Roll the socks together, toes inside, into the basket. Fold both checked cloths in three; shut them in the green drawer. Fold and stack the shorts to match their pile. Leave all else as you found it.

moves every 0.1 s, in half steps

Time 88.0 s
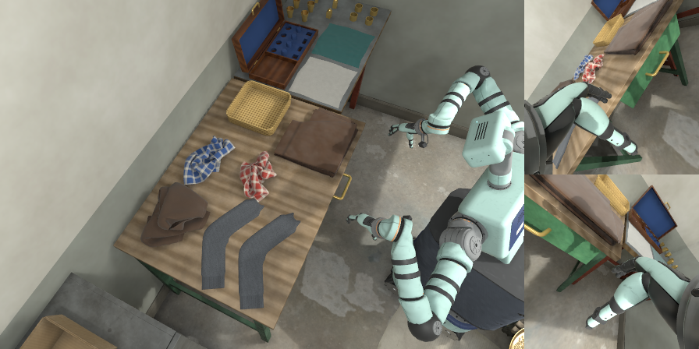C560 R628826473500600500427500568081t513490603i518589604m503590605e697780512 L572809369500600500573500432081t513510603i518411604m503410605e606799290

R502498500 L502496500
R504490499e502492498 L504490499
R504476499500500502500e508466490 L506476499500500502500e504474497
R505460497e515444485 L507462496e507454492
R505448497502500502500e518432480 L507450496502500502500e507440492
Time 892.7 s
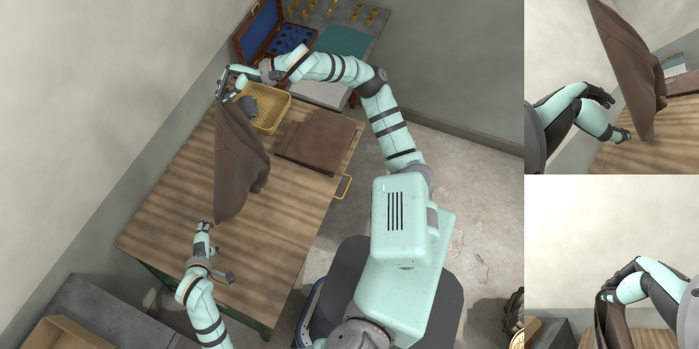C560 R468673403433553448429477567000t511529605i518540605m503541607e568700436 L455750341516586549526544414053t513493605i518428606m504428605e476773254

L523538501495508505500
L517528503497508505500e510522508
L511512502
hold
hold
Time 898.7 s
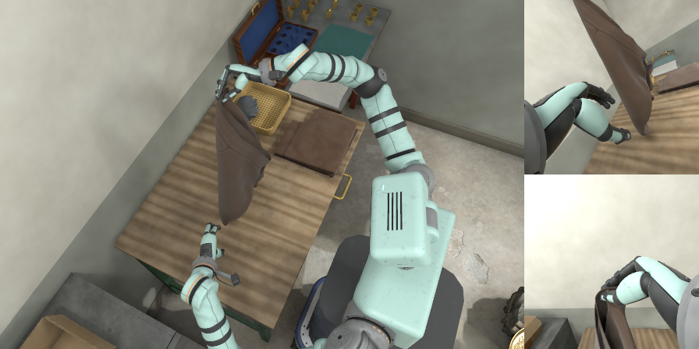C560 R468673403433553448429477567000t511529605i518540605m503541607e568700435 L458755342516587546521542412053t513493605i518428606m504428605e478777254

hold
hold
hold
hold
hold
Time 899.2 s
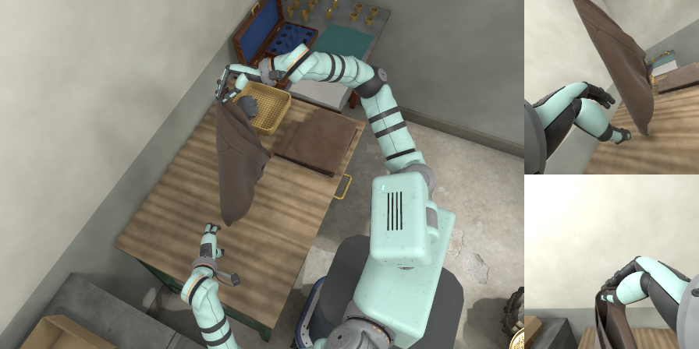C560 R468673403433553448429477567000t511529605i518540605m503541607e568700435 L458755342516587546521542412053t513493605i518428606m504428605e478777254

hold
hold
hold
hold
hold
hold
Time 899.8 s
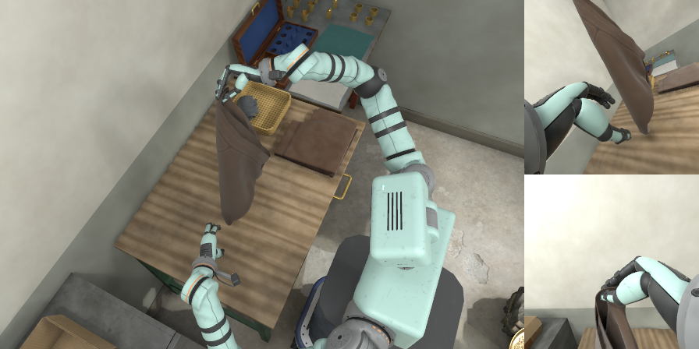C560 R468673403433553448429477567000t511529605i518540605m503541607e568700435 L458755342516587546521542412053t513493605i518428606m504428605e478777254

hold
hold
hold
hold
hold
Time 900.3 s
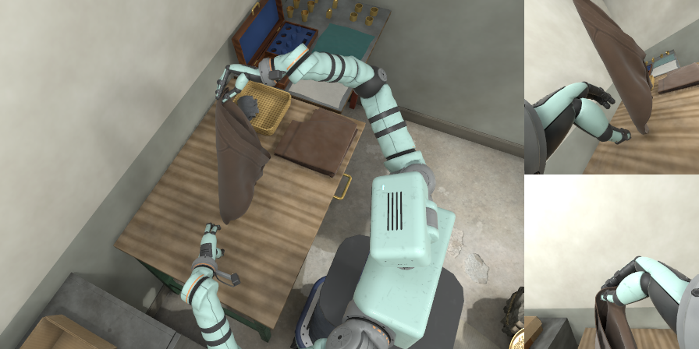C560 R468673403433553448429477567000t511529605i518540605m503541607e568700435 L458755342516587546521542412053t513493605i518428606m504428605e478777254

hold
hold
hold
hold
hold
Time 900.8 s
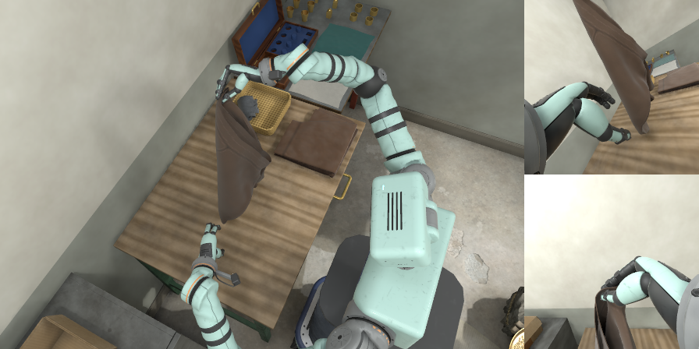C560 R468673403433553448429477567000t511529605i518540605m503541607e568700435 L458755342516587546521542412053t513493605i518428606m504428605e478777254

hold
hold
hold
hold
hold
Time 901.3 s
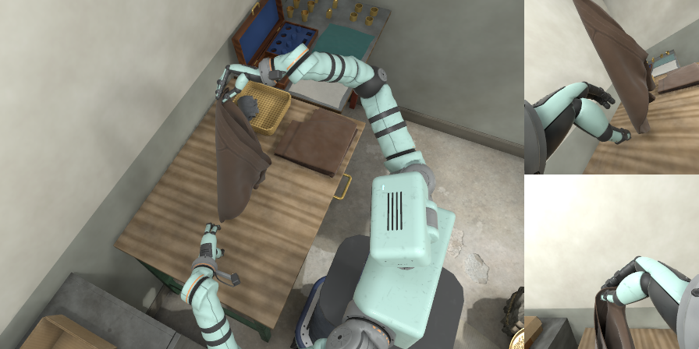C560 R468673403433553448429477567000t511529605i518540605m503541607e568700435 L458755342516587546521542412053t513493605i518428606m504428605e478777254

hold
hold
hold
hold
hold
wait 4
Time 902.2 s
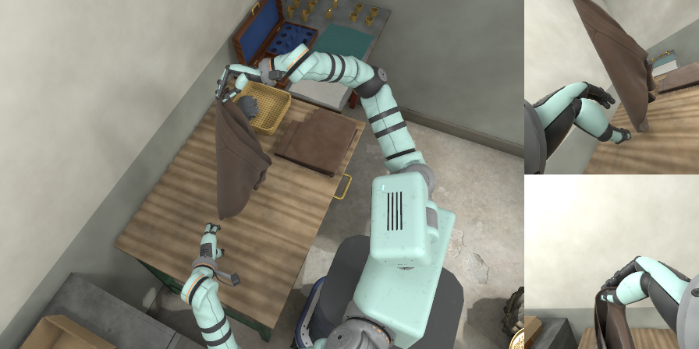C560 R468673403433553448429477567000t511529605i518540605m503541607e568700435 L458755342516587546521542412053t513493605i518428606m504428605e478777254

Ri497479488
hold
hold
hold
hold
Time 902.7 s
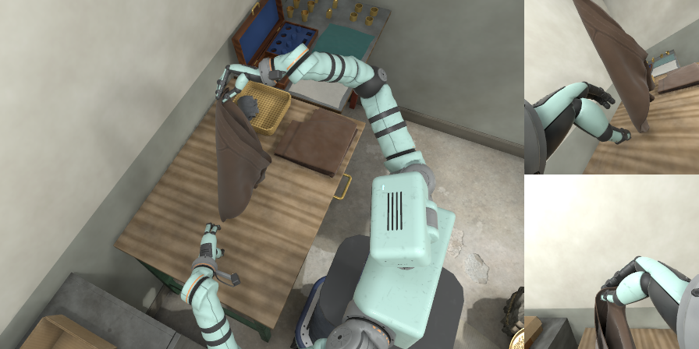C560 R468673403433553448429477567000t511529605i518540605m503541607e568700435 L458755342516587546521542412053t513493605i518428606m504428605e478777254

hold
hold
hold
hold
hold
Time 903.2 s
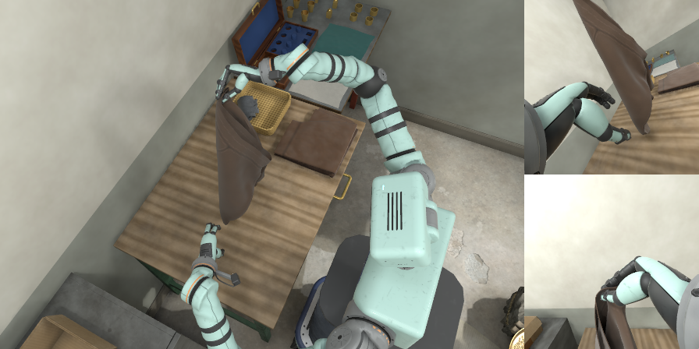C560 R468673403433553448429477567000t511529605i518540605m503541607e568700435 L458755342516587546521542412053t513493605i518428606m504428605e478777254

hold
hold
hold
hold
hold
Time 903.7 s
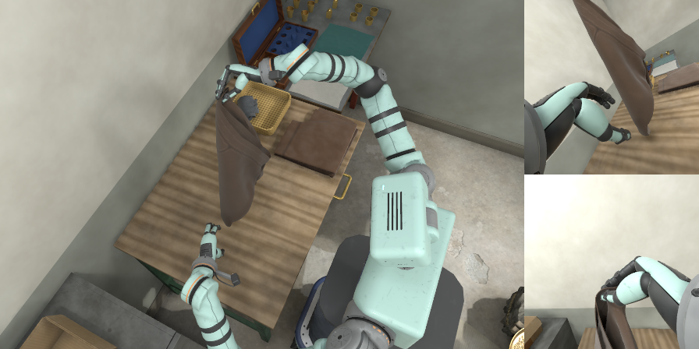C560 R468673403433553448429477567000t511529605i518540605m503541607e568700435 L458755342516587546521542412053t513493605i518428606m504428605e478777254

hold
hold
hold
R502494500500504500500
R500492502500508500500
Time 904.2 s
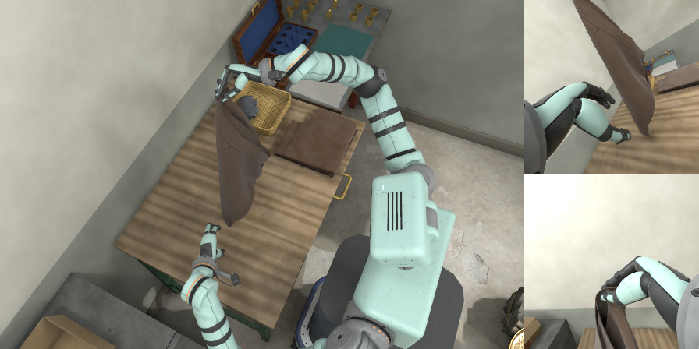C560 R467673403432553449431478569000t511529605i518540605m503541607e568700435 L458755342516587546521542412053t513493605i518428606m504428605e478777254

R501490504502514500500
R499490504502518500500
R499490504502520498500
R499488504502522498500
R497486507502522500500
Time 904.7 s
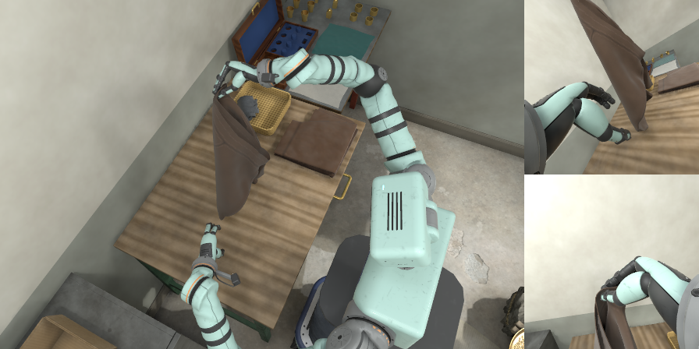C560 R466671406425555463444477580000t510529605i518540605m503541607e566696432 L458755342516587546521542412053t513493605i518428606m504428605e478777254

R497488507502522500500
R497490507504522497500e490480482
R499488506504522497500e490478480
R499488504502522500500e487480478
R497488505502522500500
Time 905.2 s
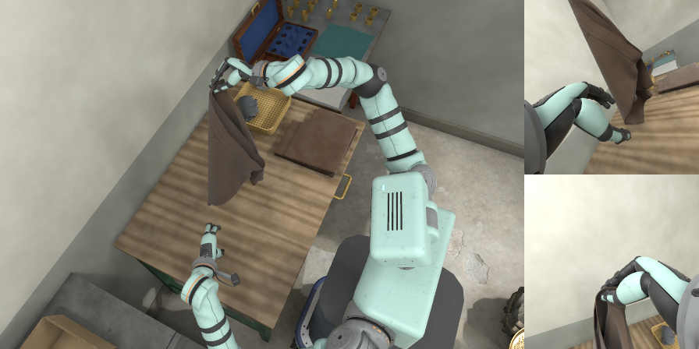C560 R464669408420557480461476589000t510529605i518540605m503541607e564690427 L458755342516587546521542412053t513493605i518428606m504428605e478777254

R497488507502522498500
R497490505502522498500
R497490505502522500500
R497488507502522500500
R497488505502522500500
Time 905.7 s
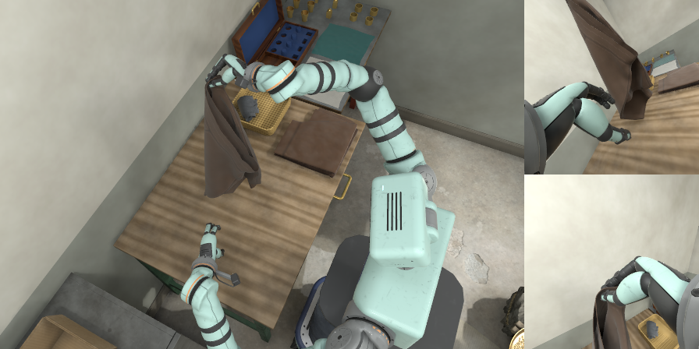C560 R462667411419558498480475595000t510530605i518540605m503542607e560686421 L458755342516587546521542412053t513493605i518428606m504428605e478777254

R497490507502522498500
R499488506504522497500
R499490504504520499500
R498492502502514500500
R501492504500510500500
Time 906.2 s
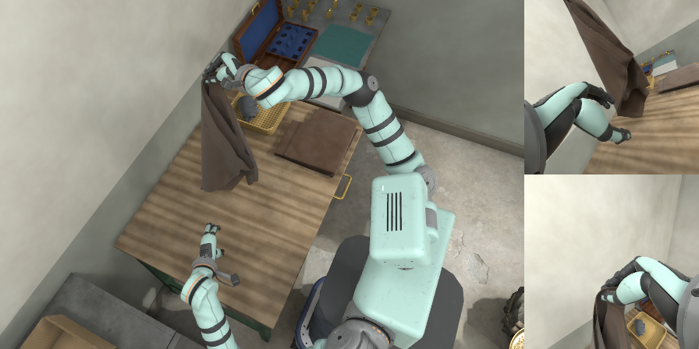C560 R460665413421560513496474596000t510530605i518540605m503542607e555683414 L458755342516587546521542412053t513493605i518428606m504428605e478777254

Rt507536481
hold
hold
hold
hold
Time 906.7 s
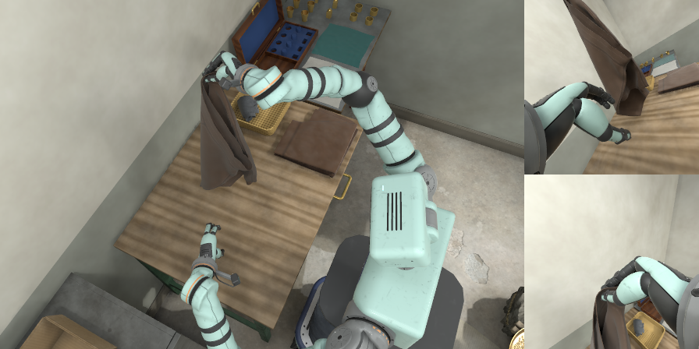C560 R460665413421559514497474597000t510530605i518540605m503542607e554682413 L458755342516587546521542412053t513493605i518428606m504428605e478777254

hold
hold
hold
hold
R506498501
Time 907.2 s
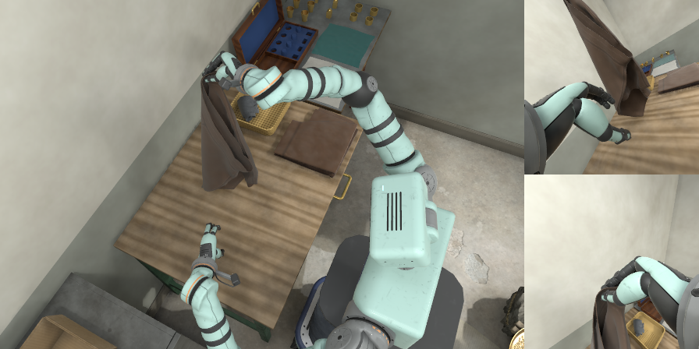C560 R460665413421559514497474596000t510530605i518540605m503542607e554682413 L458755342516587546521542412053t513493605i518428606m504428605e478777254

hold
R504496501
R504496501500502500500
hold
hold
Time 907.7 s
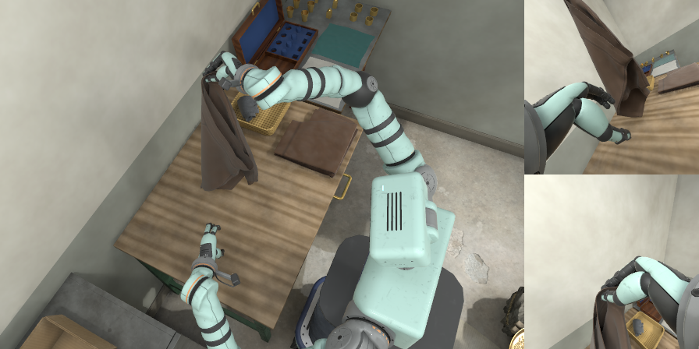C560 R461665414421559514498474596000t510530605i518540605m503542607e554683413 L458755342516587546521542412053t513493605i518428606m504428605e478777254

hold
hold
hold
hold
hold
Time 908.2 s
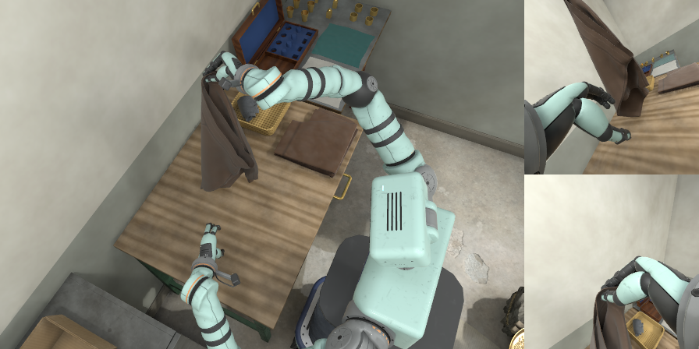C560 R461665414421559514498474596000t510530605i518540605m503542607e554683413 L458755342516587546521542412053t513493605i518428606m504428605e478777254

hold
hold
hold
hold
hold
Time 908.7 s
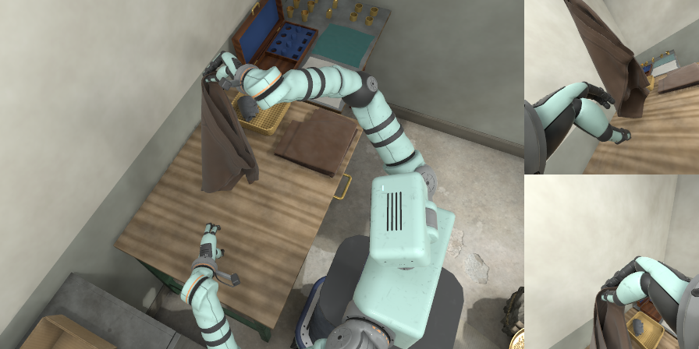C560 R461665414421559514498474596000t510530605i518539605m503542607e554683413 L458755342516587546521542412053t513493605i518428606m504428605e478777254

hold
hold
hold
hold
hold
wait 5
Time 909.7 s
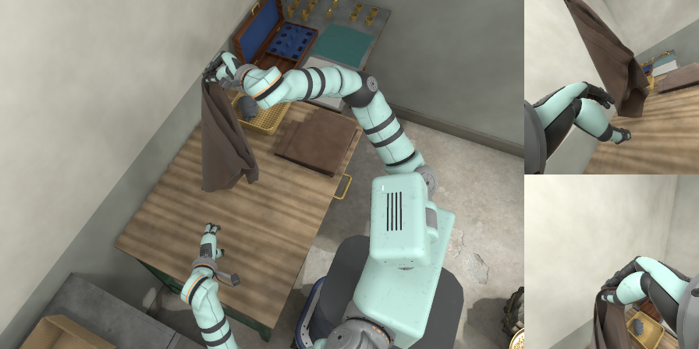C560 R461665414421559514498474596000t510530605i518539605m503542607e554683413 L458755342516587546521542412053t513493605i518428606m504428605e478777254

hold
hold
hold
hold
hold
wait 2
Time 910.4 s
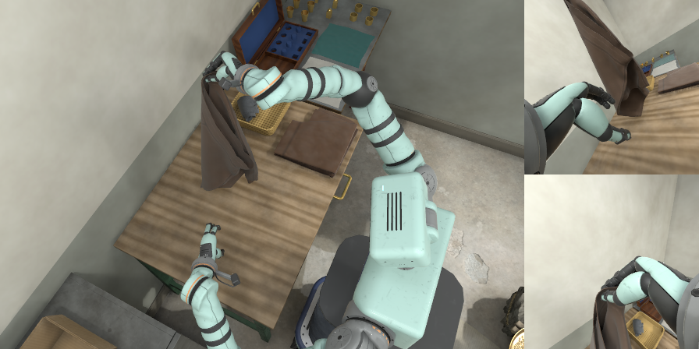C560 R461665414421559514498474596000t510530605i518539605m503542607e554683413 L458755342516587546521542412053t513493605i518428606m504428605e478777254

hold
hold
hold
hold
hold
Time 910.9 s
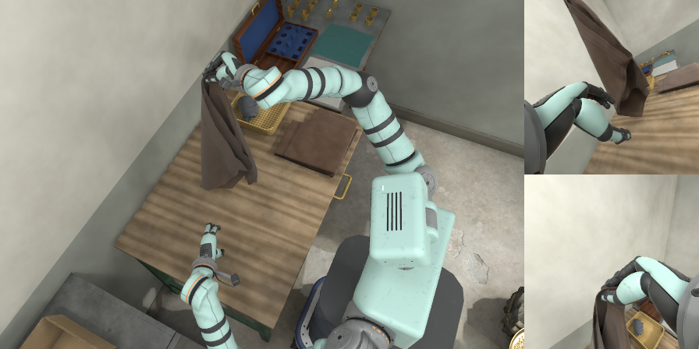C560 R461665414421559514498474596000t510530605i518539605m503542607e554683413 L458755342516587546521542412053t513493605i518428606m504428605e478777254

hold
hold
hold
hold
hold
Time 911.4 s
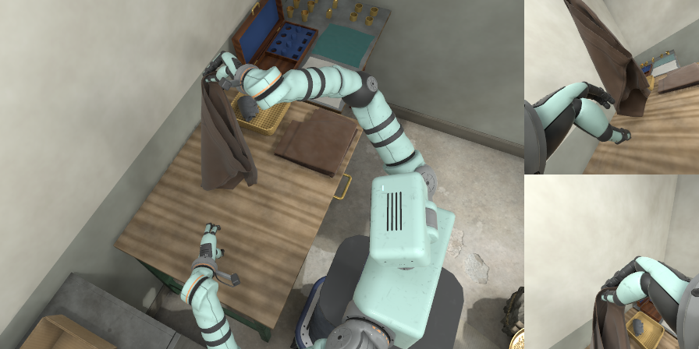C560 R461665414421559514498474596000t510530605i518539605m503542607e554683413 L458755342516587546521542412053t513493605i518428606m504428605e478777254

hold
hold
hold
hold
hold
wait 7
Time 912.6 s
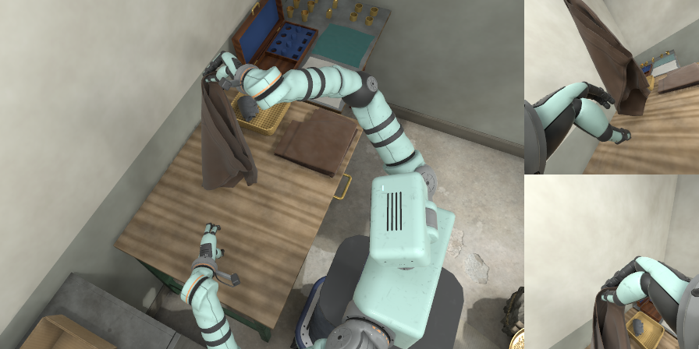C560 R461665414421559514498474596000t510530605i518539605m503542607e554683413 L458755342516587546521542412053t513493605i518428606m504428605e478777254

hold
hold
hold
hold
hold
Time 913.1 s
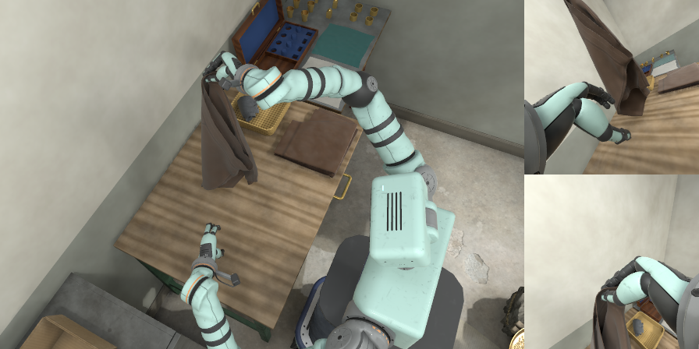C560 R461665414421559514498474596000t510530605i518539605m503542607e554683413 L458755342516587546521542412053t513493605i518428606m504428605e478777254

hold
hold
hold
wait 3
Le494478479
Le485448450
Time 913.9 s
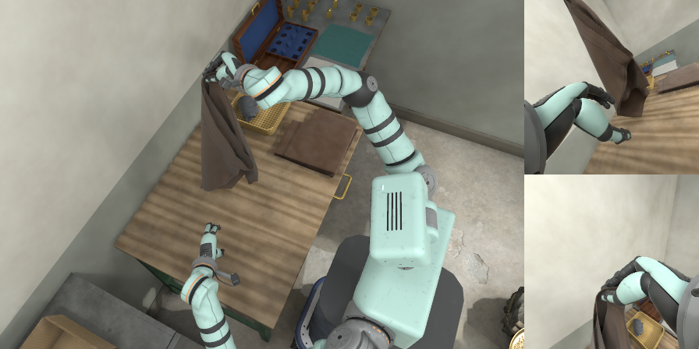C560 R461665414421559514498474596000t510530605i518539605m503542607e554682413 L458755342516587546521542412053t513493605i518428606m504428605e478775252

Le483430438
Le486424442
Le489420449
Le493416458
Lt500502500i500499500m500498500e496418470
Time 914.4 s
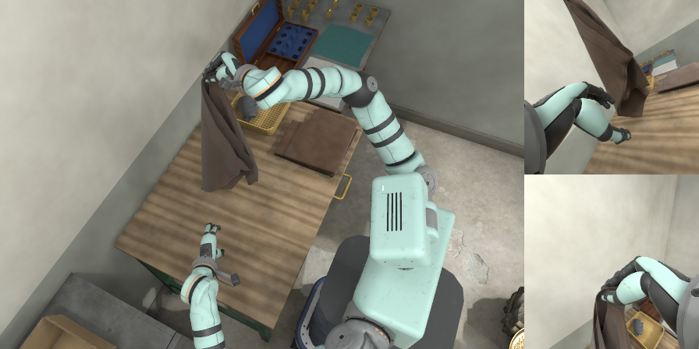C560 R460665413421559514498474596000t510530605i518539605m503542607e554682413 L458755342516587546521542412053t513493605i518428606m503428605e475754236

L504494501504498497500t500505500i500496500m500496500e500446480
L509494504507494492500
L512494508510490488500t500503500
L515492511513488485500
L519492512517484482500
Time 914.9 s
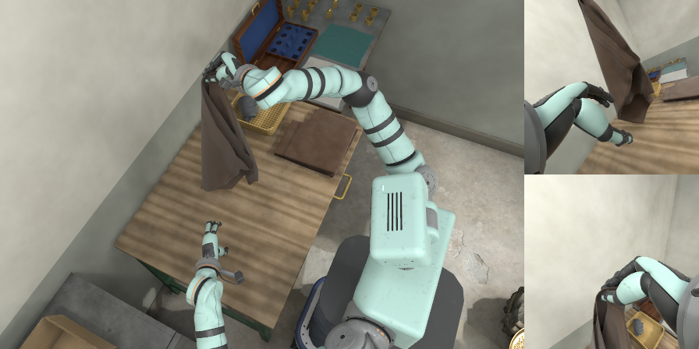C560 R460665414421560514498474596000t510530605i518539605m503542607e554682413 L460754344521581555533547418061t513498605i518424606m503424605e475748232

L519490514518482480500
L521490514518482478500
L521492514518484480500
L522492516518484480500
L522492516518482478500
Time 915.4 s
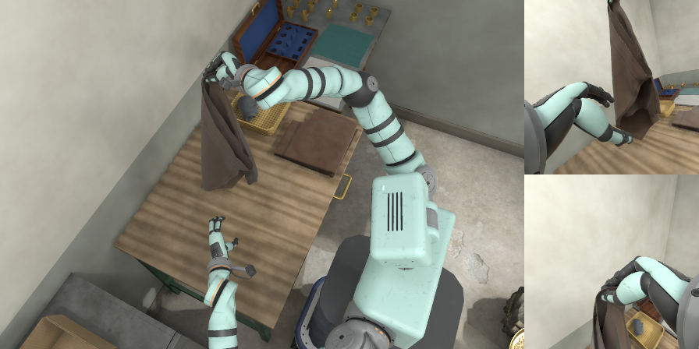C560 R461665413421559514498474596000t510530605i518539605m503542607e554682413 L465752349525565572556551434061t513498605i518424606m503424605e477751231

L522490516518482480500
L522490516518484480500
L522490516518484480500
L522492516520482479500
L522492516520482477500
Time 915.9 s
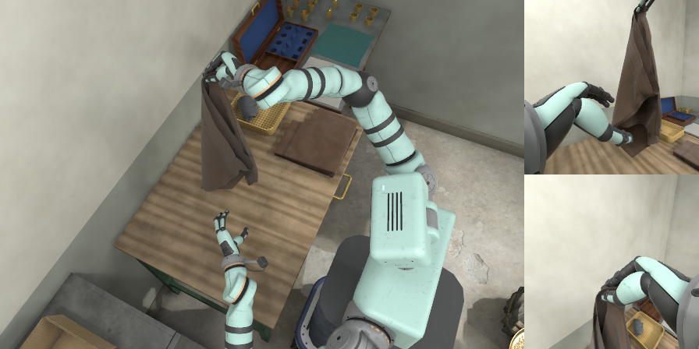C560 R461665413421560514498474596000t510530605i518539605m503542607e554682413 L470750353523546586575548454061t513498605i518424606m503424605e480771238

L522492516518482478500
L524492515518482480500
L524490515518482480500
L522490516518482480500
L522492516518482480500
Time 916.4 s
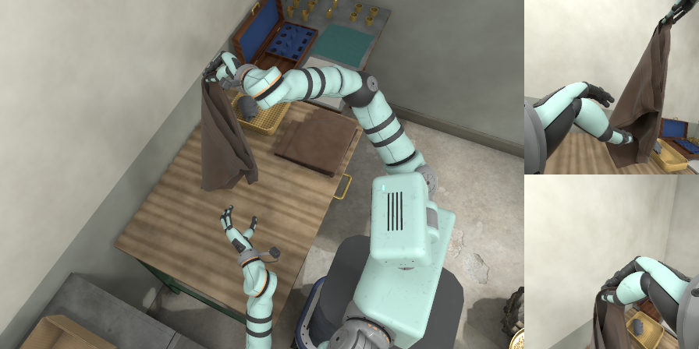C560 R461665414421560514498474596000t510530605i518539605m503542607e554682413 L475747358515526595590537476061t513498605i518424606m503424605e490792253

L524492515518482480500
L524492517518482478500
L522492518518482478500
L524490515518482480500e554530560
L524492515518482480500e543520548
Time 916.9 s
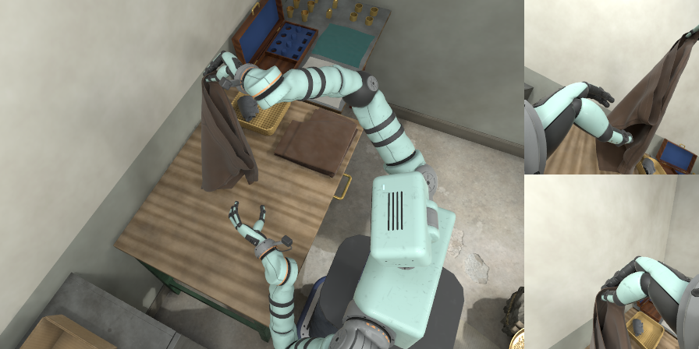C560 R461665414421559514498474597000t510530605i518539605m503542607e554682413 L480745363501507600598519497061t513498605i518424606m503424605e506805272

L522492516518484480500e539514547
L522492516518484480500e534510544
L521492514516484480500e529504541
L517492511513488485500e528502535
L514492507510490490500e529504529
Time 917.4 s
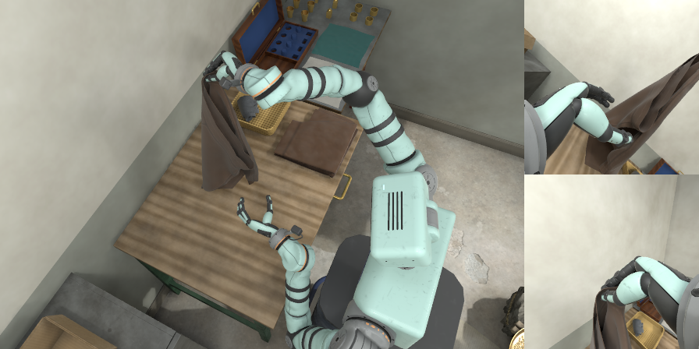C560 R461665414421559514498474597000t510530605i518539605m503542607e554682413 L485743367487493599599502513061t513498605i518424606m503424605e516808284

L509494504507494492500
hold
L502498498
hold
hold
hold
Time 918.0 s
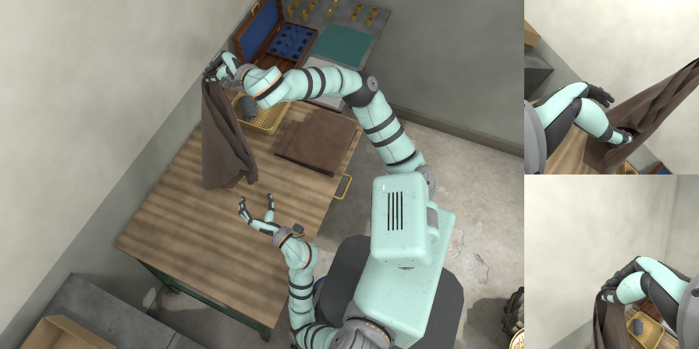C560 R461665414421559514498474597000t510530605i518539605m503542607e554682413 L485743368485491599599499515061t513498605i518424606m503424605e519808286

L503498505500496502500
L501502516502492502500
L501504524506490501500e496496511
L500504531509488502500e484490512
L499504535507486503500e481486518
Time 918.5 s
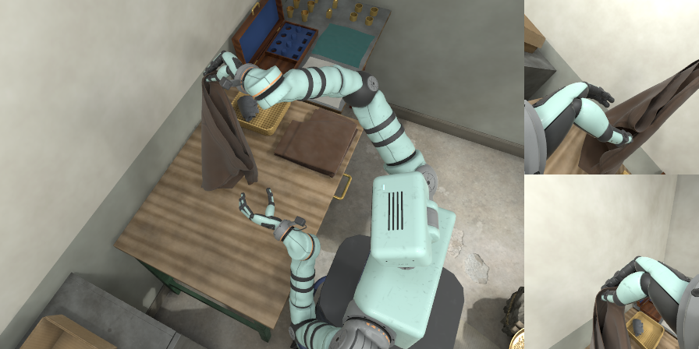C560 R461665414421559514498474597000t510530605i518539605m503542607e554682413 L485744373478487597598500522061t513498605i518424606m503424605e518807289

L497502535509484502500e483484526
L495500536509484502500e484482530
L495500536509484502500e482480530
L495498536506490501500e475476528
L491496535502494500500e470474525
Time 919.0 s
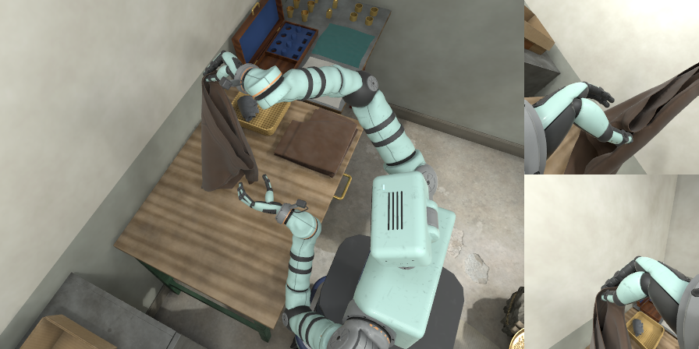C560 R461665414421559514498474597000t510530605i518539605m503542607e554682413 L482745384465479591594499535061t513498605i518424606m503424605e513802297

L489492533e468472523
L486490532500500500500e476474521
L486488530e488480521
L487488527e494484522
L492490520
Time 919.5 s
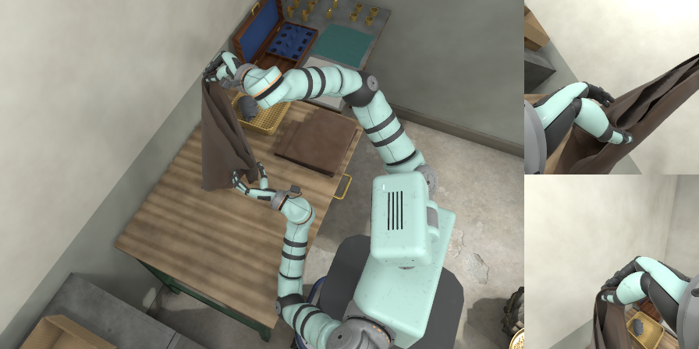C560 R461665414421559514498474597000t510530605i518539605m503542607e554682413 L478743393464479591593499537061t513498605i518424606m503424605e508795304

L494490511
L497492505
hold
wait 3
L501496496
hold
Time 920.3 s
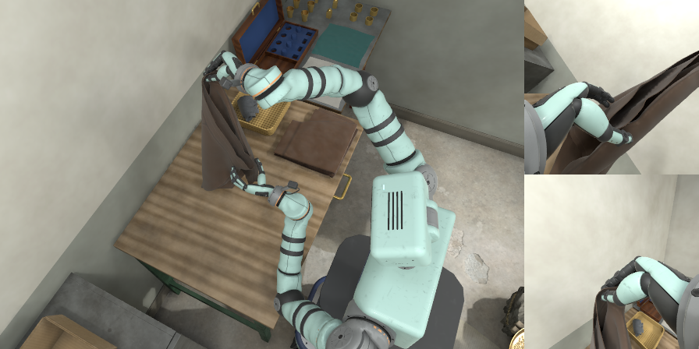C560 R461665414421559514498474597000t510530605i518539605m503542607e554682413 L477742395464480591593499536061t513498605i518424606m503424605e508794305

hold
L500498498t500498500i500501500m500503500
L496498501t500496500i500503500m500505500
L496496503m500505500
L498496502t500496500i500503500m500505500
Lt500496500i500504500m500505500
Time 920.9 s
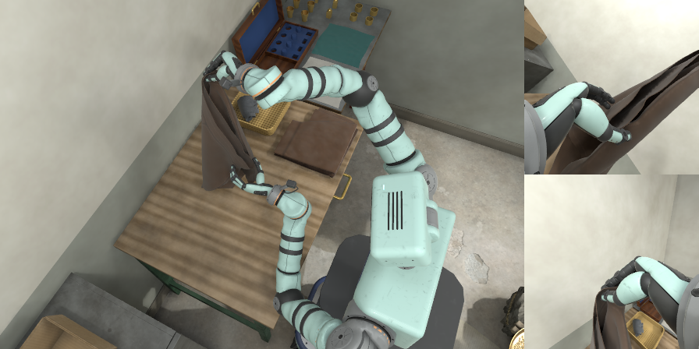C560 R461665414421559514498474597000t510530605i518539605m503542607e554682413 L476742396464480591593499537054t513494605i518427606m504429605e507793306

Lm500505500
Lt500496500i500504500m500505500
Lt500496500i500504500m500505500
Lt500496500i500504500m500505500
Lt500496500i500505500m500505500
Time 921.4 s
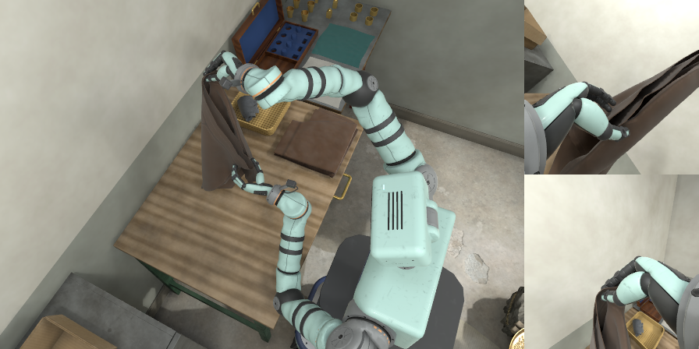C560 R461665414421559514498474597000t510530605i518539605m503542607e554682413 L476742396464480591593499537043t513489605i518432606m504436605e507793306

Lt500496500i500505500m500505500
Lt500496500i500506500m500505500
Lt500496500i500506500m500505500
Lt500495500i500506500m500505500
Lt500495500i500507500m500505500
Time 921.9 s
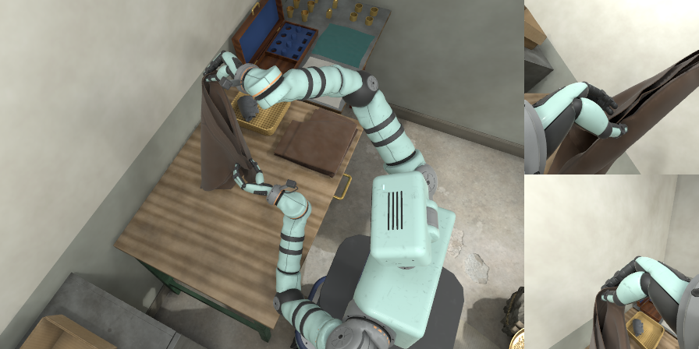C560 R461665414421559514498474597000t510530605i518539605m503542607e554682413 L476742396464480591593499537028t513483605i518441606m504444605e507793306

Lt500495500i500507500m500505500
Lt500495500i500507500m500505500
Lt500494500i500507500m500505500
Lt500494500i500507500m500506500
Lt500494500i500507500m500506500
